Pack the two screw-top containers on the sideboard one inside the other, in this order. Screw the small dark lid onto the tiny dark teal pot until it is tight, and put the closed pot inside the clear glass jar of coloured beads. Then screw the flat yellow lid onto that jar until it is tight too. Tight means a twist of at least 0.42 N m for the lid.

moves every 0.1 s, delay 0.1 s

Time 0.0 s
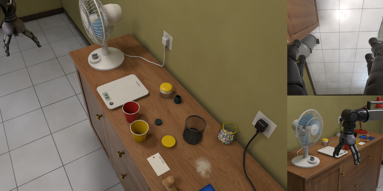C547 R350673494500600500414500450126t518426647i518574647m482574647r482426647e353612470

hold
R506500497t500503501i500496502m500496502r500504502
R515500493500501500500t500512504i500482505m500482505r500518505
R527500487500502500500t500505500i500496500m500496500r500504500
R538500482500502500500i500500498m500500498r500500498
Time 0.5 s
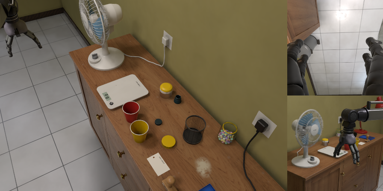C547 R355673492500600500413500451112t518434649i518563650m482563650r482437650e358612467

R546500478500503500500t500503498i500500497m500500497r500500497
R551500476500503500500t500505500i500500499m500500499r500500499
R551500477500503500500t500512502i500481503m500481503r500519503
R552500476500504500500t500500499i500500499m500500499r500500499
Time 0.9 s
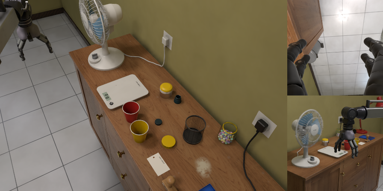C547 R375673482500600500411500454107t518439648i518562648m482562648r482438648e376612457

R552500476500504500500t500503499i500496499m500496499r500504499
R551500476500504499500t500505498i500497497m500497497r500503497
R550500477500504499500t500509500i500492499m500492499r500508499
R552500476499504499500t500509499i500490499m500490499r500510499
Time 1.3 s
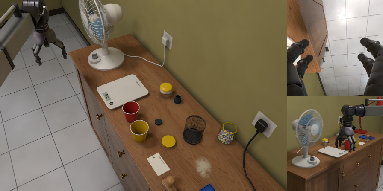C547 R396673472500600500409500460092t518446647i518554647m482554647r482446647e394612447

R551500476499505500500t500508500i500488500m500488500r500512500
R552500476500505500500t500506500i500488500m500488500r500512500
R550500476500505500500t500505500i500488500m500488500r500512500
R552500476500505499500t500506500i500488500m500488500r500512500
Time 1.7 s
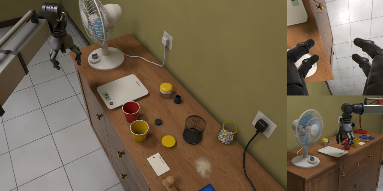C547 R417673462500600500406500466070t518454647i518541647m482541647r482459647e413612438

R551500477500505499500t500507500i500488500m500488500r500512500
R551500477500505500500t500508500i500495500m500495500r500505500
R550500476500505500500t500511500i500495500m500495500r500505500
R550500476500505500500t500509500i500498500m500498500
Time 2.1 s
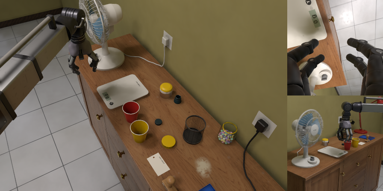C547 R438673452499600500404499473051t518464647i518531647m482531647r482469647e431612428

R551500476500505499500t500509498i500483496m500483496r500517496
R552500476499505499500t500502500i500498500m500498500r500502500
R551500476499505499500t500505499i500494499m500494499r500506499
R550500477500505500500t500501501i500506502m500506502r500493502
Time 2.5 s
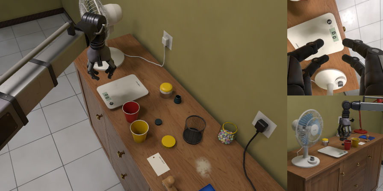C547 R459673442500600500402500480036t518471646i518524646m482524646r482477646e449612420

R551500476500506500500
R552500476500506500500
R551500476500505499500r500498500
R550500477500505499500i500501500m500501500
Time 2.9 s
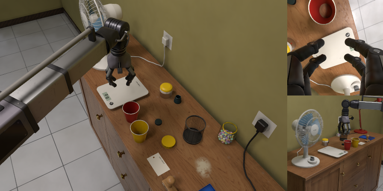C547 R480673432500600500401500487039t518472647i518527647m482527647r482472647e467612411

R551500476500505499500
R551500477500505500500
R550500477499505500500
R548500477499505500500
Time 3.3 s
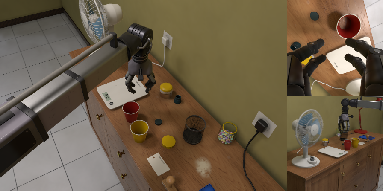C547 R500673423499600500400499495039t518472647i518528647m482528647r482472647e486612403

R541500481500504499500
R531500486500503499500
R520500491
hold
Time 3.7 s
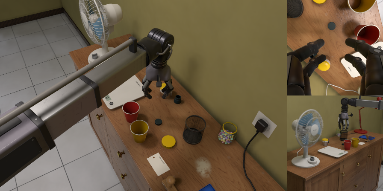C547 R514673416500600500400500499039t518472647i518528647m482528647r482472647e497612398

hold
R499500500
hold
R501500495500501500500
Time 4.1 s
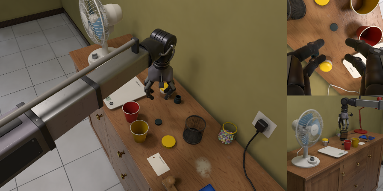C547 R514673416500600500400500499039t518472647i518528647m482528647r482472647e497612397

R503500488500502500500
R504500486
R502500492500501500500
hold
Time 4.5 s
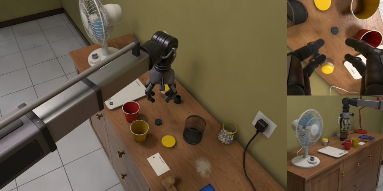C547 R515673412500600500400500501039t518472647i518528647m482528647r482472647e498612393

hold
hold
R501502500
R500507500e501507500
R500513500e500513500
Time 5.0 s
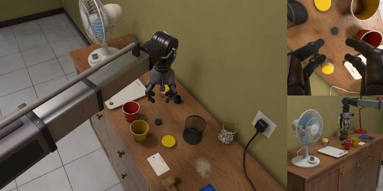C547 R515674412500600500400500501039t518472647i518528647m482528647r482472647e498613394

R500520500e500518500
R500525500e501522500
R500530500e500524500
R500531500e500524500
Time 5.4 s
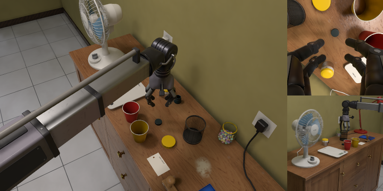C547 R515682412500600500400500501039t518472647i518528647m482528647r482472647e498622394

R500530500e501523500
R500530500e500523500
R500530500e500523500
R500530500e500524500
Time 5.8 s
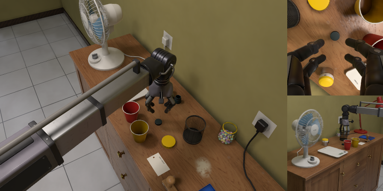C547 R515692412500600500400500501039t518472647i518528647m482528647r482472647e498632394

R500530500e500523500
R500530500e500523500
R500530500e500523500
R500530500e501524500
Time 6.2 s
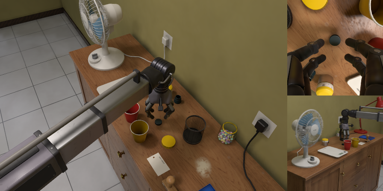C547 R515702412500600500400500501039t518472647i518528647m482528647r482472647e498641394

R500529500e501524500
R500525500e500524500
R500518500e500518500
hold
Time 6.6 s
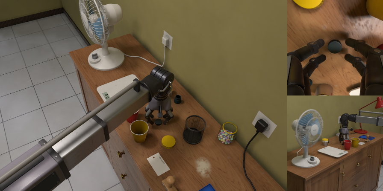C547 R515712412500600500400500501039t518472647i518528647m482528647r482472647e498651394

hold
hold
hold
hold
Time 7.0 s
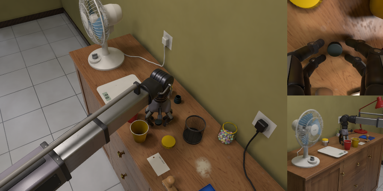C547 R515712412500600500400500501039t518472647i518528647m482528647r482472647e498651394

Rt500506500i500494500m500494500r500506500
Rt500511500i500489500m500489500r500511500
Rt500512500i500488500m500488500r500512500
Rt500511500i500488500m500488500r500512500
Rt500503499i500495498m500495498r500505498
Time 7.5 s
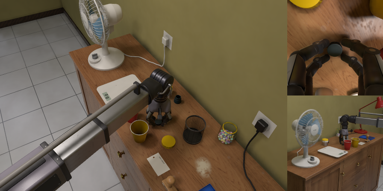C547 R515712412500600500400500501015t518485647i518516647m482516647r482484647e498651394

Rt500502500i500498500m500498500r500502500
Rt500501500i500498500m500498500r500501500
Rt500505498i500493498m500493498r500507498
Rt500505498i500492497m500492497r500508497
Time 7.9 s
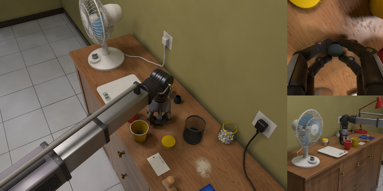C547 R515712412500600500400500501009t518487646i518513647m482513647r482486646e498651394

Rt500505498
Rr500506498
Rm500494498
Ri500494498r500506498
Rt500504499m500493498
Rr500507498
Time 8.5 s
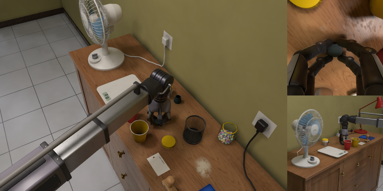C547 R515712412500600500400500501007t519488646i518511646m482512646r482488646e498651394

R500498500
R500493500t499505498e501493500
R500485500i500493497m500493497e501486500
R500478500r500508497e501479500
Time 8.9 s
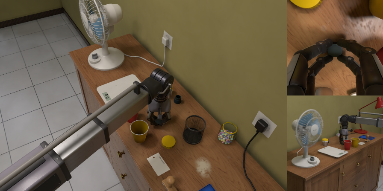C547 R515711412500600500400500501006t519489646i518511646m482512646r482488646e498648394

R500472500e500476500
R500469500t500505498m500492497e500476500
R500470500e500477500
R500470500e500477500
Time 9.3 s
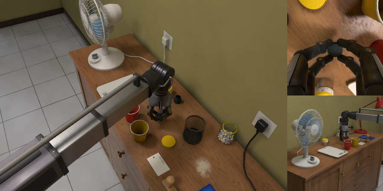C547 R515701412500600500400500501006t519489646i518511645m482511646r482488646e498638394

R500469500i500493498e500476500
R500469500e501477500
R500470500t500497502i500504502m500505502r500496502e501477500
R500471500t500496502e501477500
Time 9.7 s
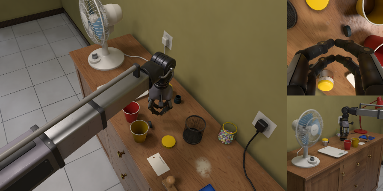C547 R515691412500600500400500501000t519492645i518506644m482506644r482493644e498628394

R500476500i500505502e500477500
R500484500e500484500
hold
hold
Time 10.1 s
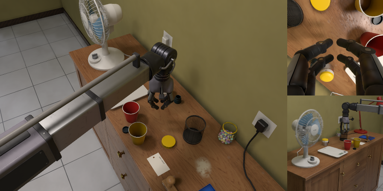C547 R515683412500600500400500501006t519489646i518511646m482511646r482489646e498621394

hold
hold
R498500499500510497500t500497500i500503500m500503500r500497500
R495499497499521494500t500492500i500508500m500508500r500492500
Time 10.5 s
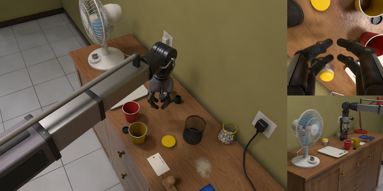C547 R515683412502600500400502506008t519488646i518512646m482512646r482488646e497622393

R491498494499533490500t500487500i500514500m500513500r500486500
R489497492501543487500t500487500i500514500m500514500r500486500
R488496491504549484500t500491500
R489494491507551482500
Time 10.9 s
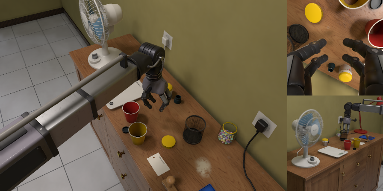C547 R512682409518598496420517558036t519473647i518526646m482526646r482474646e485621392

R489492492510552481500
R489490492514551481500
R488488492518549480500
R488486492521549480500
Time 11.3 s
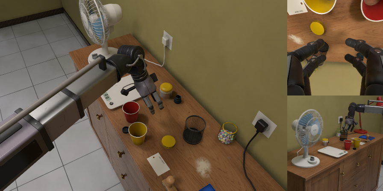C547 R508678405540592493484515597039t519472647i518528646m482528646r482472646e469622389

R488484492525547480500
R488483494528545480500
R487482494531541481500
R487480495533539481500
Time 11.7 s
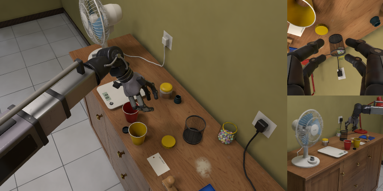C547 R503671403560580494544474586040t519472647i518528646m482528646r482472646e454622385

R487479495535536483500
R486479496537533484500
R485479497538530485500
R485478497539527486500
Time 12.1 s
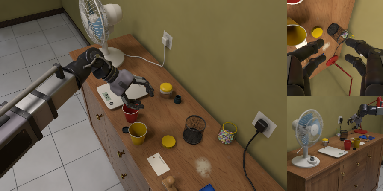C547 R498662401575566499562430534040t519472647i518528646m482528646r482472646e440621380

R486479498539523487500
R485478497540521488500
R484479498539518490500
R484479499538516492500
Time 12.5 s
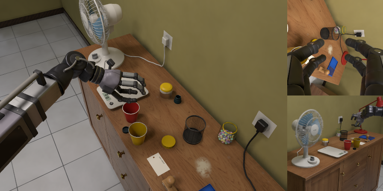C547 R492653400586551507551418473040t519472647i518528646m482528646r482472646e429622373

R485480499537514494500
R485480499536511494500
R485481499535509495500
R484482499534508496500
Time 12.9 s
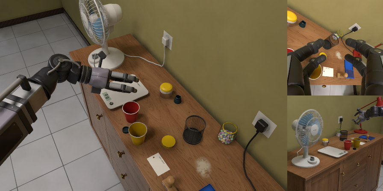C547 R486645400591538515537440429040t519472647i518528646m482528646r482472646e421621368

R485483499533506497500
R486484499531504498500
R487485499529503499500
R487486499527503499500
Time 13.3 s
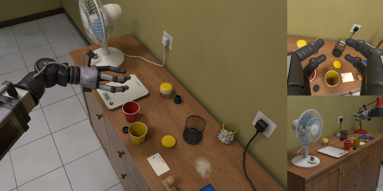C547 R480638400594527523529476408040t519472647i518528646m482528646r482472646e415621363

R489489500521502499500
R492492501515501500500
R497496501508501500500
hold
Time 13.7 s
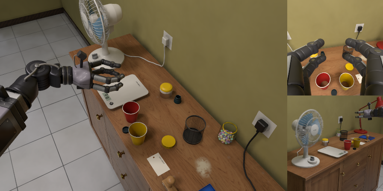C547 R477634400594521526527498404040t519472647i518528646m482528646r482472646e411621361

R500500500
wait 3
R500501500
R500504500e500505499
R500508500e500509499
